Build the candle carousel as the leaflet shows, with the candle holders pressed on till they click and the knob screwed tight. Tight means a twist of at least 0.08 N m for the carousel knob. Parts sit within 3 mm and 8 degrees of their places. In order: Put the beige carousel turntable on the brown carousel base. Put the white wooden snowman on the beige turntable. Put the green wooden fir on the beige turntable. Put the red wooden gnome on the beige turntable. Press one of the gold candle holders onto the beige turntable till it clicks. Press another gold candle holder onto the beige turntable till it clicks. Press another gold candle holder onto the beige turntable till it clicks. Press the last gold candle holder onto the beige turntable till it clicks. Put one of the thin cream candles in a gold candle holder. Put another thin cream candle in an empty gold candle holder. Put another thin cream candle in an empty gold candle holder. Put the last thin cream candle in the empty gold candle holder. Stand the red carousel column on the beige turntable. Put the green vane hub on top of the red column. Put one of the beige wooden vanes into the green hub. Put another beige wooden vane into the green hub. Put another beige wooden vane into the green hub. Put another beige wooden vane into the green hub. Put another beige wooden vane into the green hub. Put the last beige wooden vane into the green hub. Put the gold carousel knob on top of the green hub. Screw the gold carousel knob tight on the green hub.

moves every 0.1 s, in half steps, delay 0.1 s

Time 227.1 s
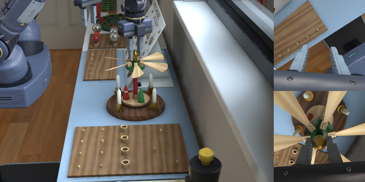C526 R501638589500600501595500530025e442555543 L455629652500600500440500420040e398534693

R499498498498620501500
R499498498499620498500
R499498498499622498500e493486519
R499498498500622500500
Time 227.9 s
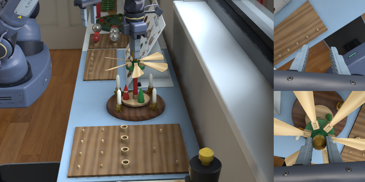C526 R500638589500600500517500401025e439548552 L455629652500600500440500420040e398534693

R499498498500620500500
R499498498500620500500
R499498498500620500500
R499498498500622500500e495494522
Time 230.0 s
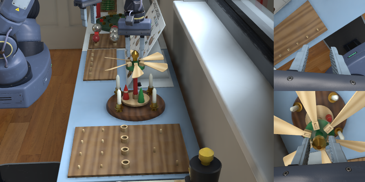C526 R501638589500600500401500487035e436545561 L455629652500600500440500420040e398534693

R497498499500382500500
R497498499500380500500
R499498498500382500500
R499498498500382500500
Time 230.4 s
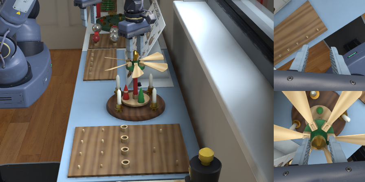C526 R500638589500600500444500417035e437547556 L455629652500600500440500420040e398534693

R500498500500380500500
R497500499500378500500
R497500499500380500500
R497498499500382500500e512516474
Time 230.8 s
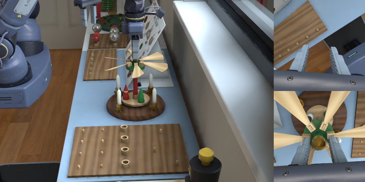C526 R501638589500600500526500403035e439549551 L455629652500600500440500420040e398534693

R500498500499380498500
R500500500499380498500
R498500501500380500500
R500498500500380500500
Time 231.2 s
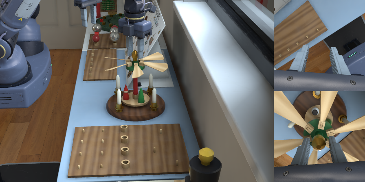C526 R501638589500600500590500456035e441552546 L455629652500600500440500420040e398534693

R500498500500380500500
R498498501500380500500e513522475
R498500501500380500500
R497500499499384498500
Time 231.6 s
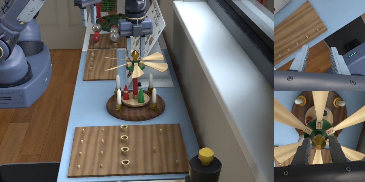C526 R501638589500600500592500540035e443556541 L455629652500600500440500420040e398534693

R498500501499380498500
R498498501500380500500
R498498501500390500483
R498498501500428500500
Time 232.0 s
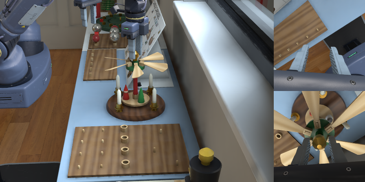C526 R501638589500600500532500595035e445560538 L455629652500600500440500420040e398534693

hold
R498498501500496500500
hold
hold
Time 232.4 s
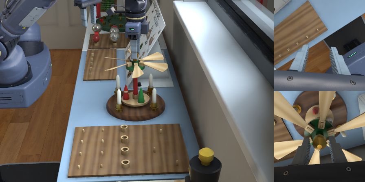C526 R501638589500600500520500598035e445560537 L455629652500600500440500420040e398534693

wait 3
R497498499500500500493
hold
hold
R497498499500546500500e499498503
R497498499500594500500
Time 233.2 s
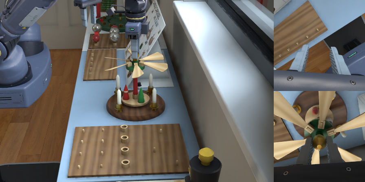C526 R501638589500600500522500597025e445560538 L455629652500600500440500420040e398534693

R497498499500616500500
R497498499500616500500
R497498499500620500500
R497498499500620500500
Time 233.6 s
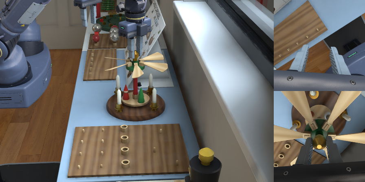C526 R501638589500600500586500550025e443556542 L455629652500600500440500420040e398534693

R497498499500622500500
R499498498500618500500e495486518
R500498500500618500500
R500498500500620500500
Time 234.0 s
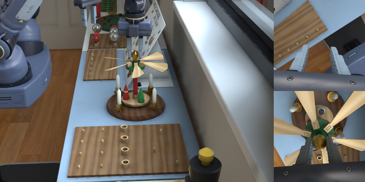C526 R501638589500600500594500467025e441552546 L455629652500600500440500420040e398534693

R499498498499618498500
R499498498499618498500
R499498498500620500500
R499498498500622500500
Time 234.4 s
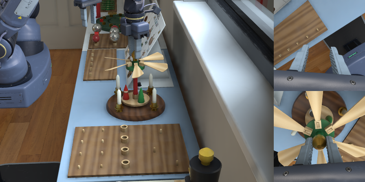C526 R500638589500600500537500407025e439549551 L455629652500600500440500420040e398534693

R499498498500618500500
R499498498500618500500e496494519
R499498498500622500500
R499498498500620500500
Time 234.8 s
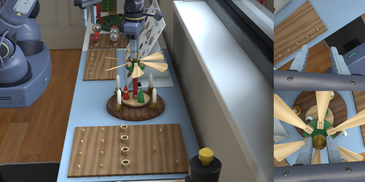C526 R500638589500600500454500411025e437547556 L455629653500600500440500420040e398534693

R499498498498620501500
R499498498498618501500
R499498498500620500500
R498498497500620500500
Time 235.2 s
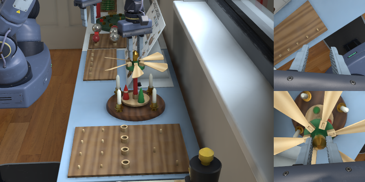C526 R501638590500600500403500476025e436545562 L455629652500600500440500420040e398534693

R498498497498620501500
R499498498498610501500
R499498498497570499500
R498498501499530498500
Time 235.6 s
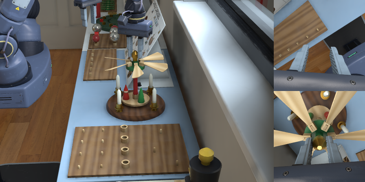C526 R501638589499600500415499553026e435543567 L455629652500600500440500420040e398534693

hold
hold
hold
R498500501500500500500
R498500501500510500504e504502495
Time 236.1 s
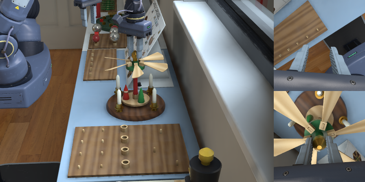C526 R501638589500600500418500558025e435543567 L455629652500600500440500420040e398534693

R498500501500524500500
R498500501500528500500
hold
hold
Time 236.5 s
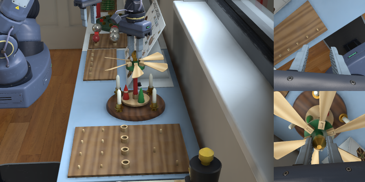C526 R501638589500600500427500568025e435543567 L455629652500600500440500420040e398534693

R497500499
hold
hold
hold
R497500499500502500515
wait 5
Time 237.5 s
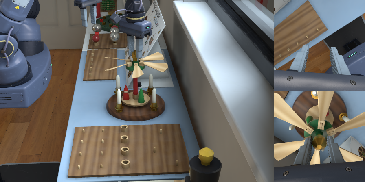C526 R501639589500600500427500569040e435543567 L455629652500600500440500420040e398534693

R497488499502498499500
R492468498502490499500
R478454495500470500500
R462450493500442500500
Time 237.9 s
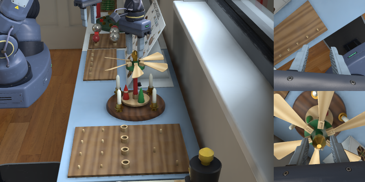C526 R500635589500600500424500565040e432541565 L455629652500600500440500420040e398534693

R448456488500420500500
R439466486500408500500
R428478487500404500500
R415484485500402500500
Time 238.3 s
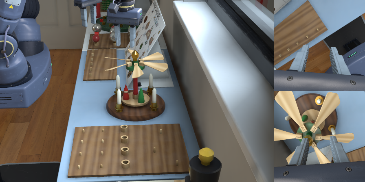C526 R489627587500600500401500513040e421537557 L455629652500600500440500420040e398534693

R402490484500404500500
R387496482498406501500
R390500484498416501500
R400502485498428501500
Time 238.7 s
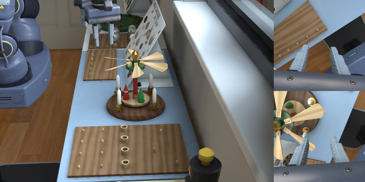C526 R468625584500600500415500448040e403535547 L455629652500600500440500420040e398534693

R423502490501446502500
R449502494501466502500
R470500498501480502500
R487500499
